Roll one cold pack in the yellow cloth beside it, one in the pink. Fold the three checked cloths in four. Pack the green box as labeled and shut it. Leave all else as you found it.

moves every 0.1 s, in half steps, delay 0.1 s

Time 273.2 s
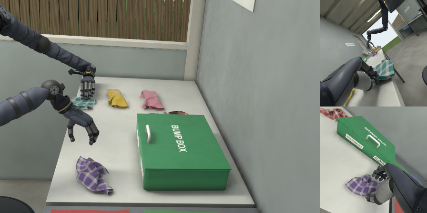C523 R438673575500600500600500508053t515513624i521581625m504581625r487581621l473583609e352643523 L411699737505579439493561579001t514464625i523450625m503447625r487449622l472447610e351636757

L500496506t501510500i499485499r500491500l501493499
L500496503t500505500i500494500m500497500r500495499l501495500
L499498501i500499500
L499498501i500502501l500497500
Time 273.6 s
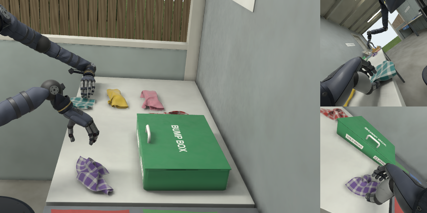C523 R438673575500600500600500508053t515513624i521581625m504581625r487581621l473583609e352643523 L411698738505579439493561579024t515472624i521433625m504433626r488435622l472435609e351636757

hold
Lt500499500i500501500
hold
Rt500504500i500496500m500496500r500496500l500497500 Lt500504500i500496500m500496500r500496500l500496500
Rt500507500i500493500m500493500r500493500l500494500 L499498507503500500500t500504500
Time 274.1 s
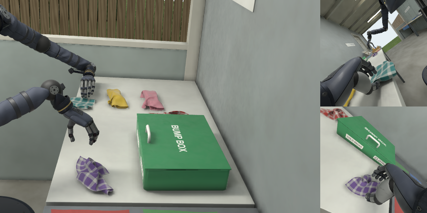C523 R438673575500600500600500508053t515513624i521580625m504581625r487581621l473583609e352643523 L411698738505579439493561579023t515472624i521434625m504434626r487433621l472432609e351636757

Ri500497500m500499500r500494500 L499498516508500500500
Rt500502500i500498500m500498500r500498500l500499500 L499494524514500500500
R500500497t500503500i500495500m500495500r500495500l500496500 L497490525517500500500
Rt500503500i500495500m500495500 L497486520520500503500
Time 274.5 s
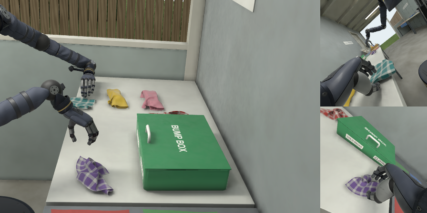C523 R438673575500600500600500508041t515519624i521575625m504575625r487574621l473578610e352643523 L410697743505584446493554584031t515476624i521430626m504430626r487430621l473428609e349633760

R500500497t500504500i500495500m500495500 L499482513523500503500
R501500496i500499500m500499500l500497500 L501470501525498503500
R500500494t500510498i500495499m500497499 L503458492528494503500
R501498493t500502500i500498500m500499500 L504444482528492503500
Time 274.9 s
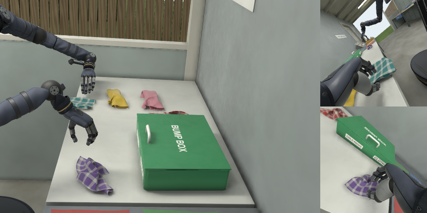C523 R438673574500600500600500508033t515523624i521570625m504571625r487570621l473573609e352643523 L410693745503592460491540591031t515476624i521430626m504430626r487430621l473428609e344627765

R503498492t500509498i500494499m500497499 L506438475528490503500
R506498492t500496501i500502501m500500501 L507446467525490503500
R506500492 L508462463521490501500
R507500487 L510474459514488503500
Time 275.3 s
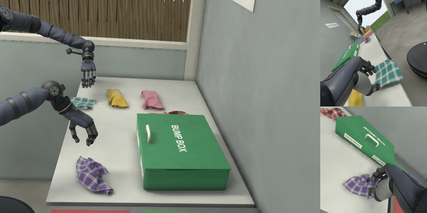C523 R439673572500600500600500509026t515528624i521567625m504569625r487570621l473573609e352643523 L411682740503598480484520597031t515476624i521430626m504430626r487430621l473428609e337614772

R507500484 L510480450508486503500
R510498482 L511482438504486501500
R511498477 L511484429504488501500e508494500
R513500473 L513486419504488501500
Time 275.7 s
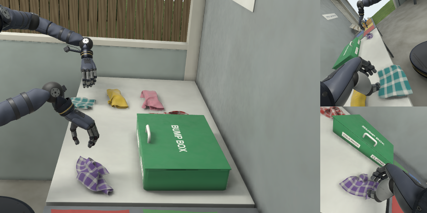C523 R441673569500600500600500509031t515524624i521570626m504570626r487570621l473573609e352642522 L414678728503599487474513596031t515476624i521430626m504430626r487430621l473428609e335611773

R514502472 L514486409504486501500
R516500470 L514488401504486501500
R514500469 L514488398504486501500
R516500467 L515490394504486501500
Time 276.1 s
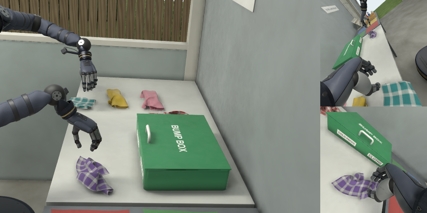C523 R444673563500600500600500509031t515524624i521570626m504570626r487570621l473573609e352640520 L417675709503600491465509593031t515476624i521430626m504430626r487430621l473428609e340613771

R518500465 L517492390504486501500
R518500465 L517492387504486501500
R518500465 L515492385504486501500e568532458
R518500467 L515492388504486501500
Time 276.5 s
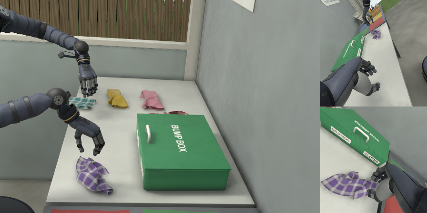C523 R448673556500600500600500509031t515524624i521570626m504570626r487570621l473573609e352638519 L420673686502600495455505589031t515476624i521430626m504430626r487430621l473428609e351620765

R518500467 L515494391504486501500
R517500469 L514498393503486503500
R517500469 L515498397504486501500
R517500469 L514498404504486501500
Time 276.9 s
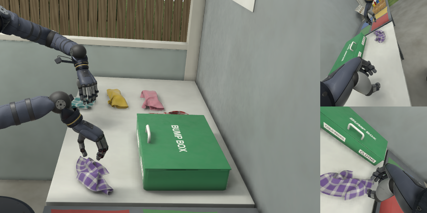C523 R452673549500600500600500509031t515524624i521570626m504570626r487570621l473573609e353637519 L424672662500600498446502584031t515476624i521430626m504430626r487430621l473428609e366628753

R516500470 L513498408503488500500
R516502473 L513502411500488500500
R514502475 L513504411500488500500
R516502473 L514506412500488500500
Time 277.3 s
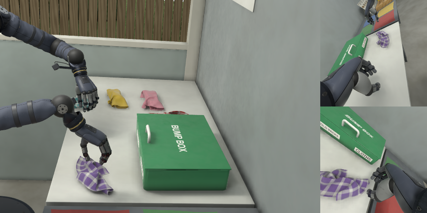C523 R455674542500600500600500509031t515524624i521570626m504570626r487570621l473573609e354636519 L427673643500600500439500579031t515476624i521430626m504430626r487430621l473428609e378634737

R516502473 L514506412500488500500e534512421
R516504473 L511508412499488499500e530510419
R516504473 L510510414500488497500
R516504473 L511512415501488499500
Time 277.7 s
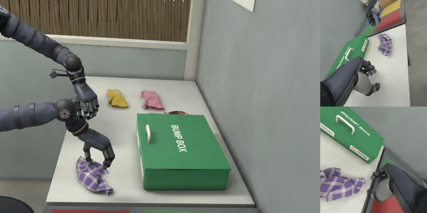C523 R459675536500600500600500509031t515524624i521570626m504570626r487570621l473573609e357635520 L430675622500600500431500573031t515476624i521430626m504430626r487430621l473428609e387638715

R517504475 L514512415500488500500
R516504476 L513514419499488499500
R513506479 L511512426499490499500
R510504484 L506510443499492499500
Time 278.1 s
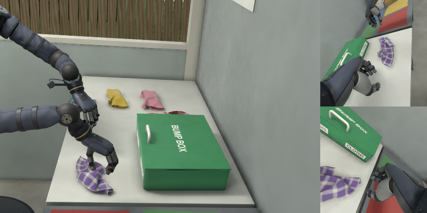C523 R462676531500600500600500509031t515524624i521570626m504570626r487570621l473573609e359634520 L433677606500600500426500567031t515476624i521430626m504430626r487430621l473428609e389639701

R508500489 L504506462499494499500
L501504482
hold
R499500501 L500500500
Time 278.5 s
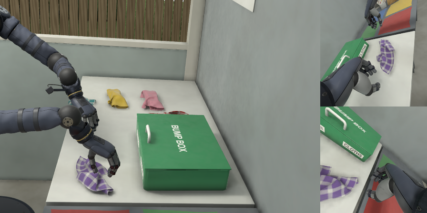C523 R463676529500600500600500509031t515524624i521570626m504570626r487570621l473573609e360634521 L433678599500600500423500564031t515476624i521430626m504430626r487430621l473428609e389639691

hold
R499500499
hold
R499500499
R499500499
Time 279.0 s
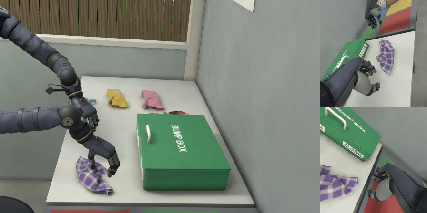C523 R463676529500600500600500509031t515524624i521570626m504570626r487570621l473573609e360634521 L434678599500600500424500564031t515476624i521430626m504430626r487430621l473428609e389639691

hold
hold
R493500504501504501500t500492500i500508500m500508500r500508500l500508500 L497502497500496497500
R486500511501508504500t500490500i500511500m500511500r500511500l500510500 L494504492497494494500
R477502517501514507500t500491500 L490506484494490489500
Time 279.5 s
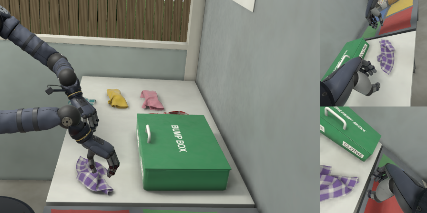C523 R462676529499600501600501507038t515520624i521573626m504574626r487574622l473577610e360634521 L433679599501600499422501563031t515476624i521430626m504430626r487430621l473428609e389640691

R472504523500518508500 L489508483492486486500
R469506525501522510500r500501500 L489512483492484483500
R469508525503524511500 L490516482492482483500e483522489
R472510525503524514500 L490518482490482482500
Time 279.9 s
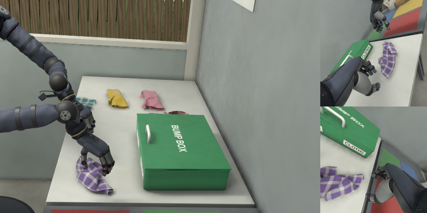C523 R456677534493600502599507492052t515514624i521580626m504581626r487581621l473582610e357635520 L432681595512599494417513555031t515476624i521430626m504430626r487430621l473428609e385644690

R472512525503524514500 L492518483490482482500
R476512524501524513500 L493518484490482482500e482518484
R477514523501524513500 L494520486490480482500e493506484
R482514521503524511500 L494520486490482482500e497502483
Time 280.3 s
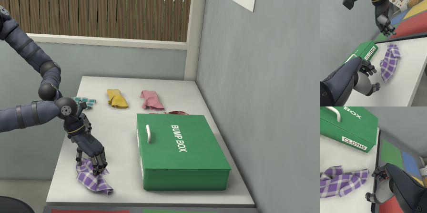C523 R450680539484599506595517475052t515513624i521580626m504581626r487581621l473582609e357637521 L431684591526596490413528541031t515476624i521430626m504430626r487430621l473428609e381649687

R486514520503522511500 L496522487492482483500e494504480
R487516518501522513500 L496522490492482483500e487510479
R490516518504522513500 L497524492491484480500
R493518516506520511500 L499526493493484479500
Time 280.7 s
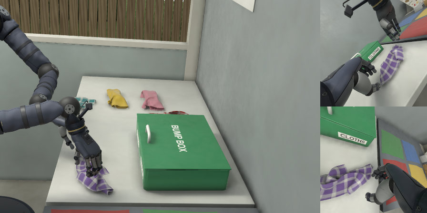C523 R446683543477597511588525459052t515513624i521580626m504581626r487581621l473582609e359640524 L430689588540591488413542527031t515476624i521430626m504430626r487430621l473428609e380650683

R494520514506518511500 L500528494494486480500e466524472
R494522511506516511500 L500528494496488482500e466522472
R496522510504514510500 L503528497497488483500
R497518508504510507500 L503522497497490486500
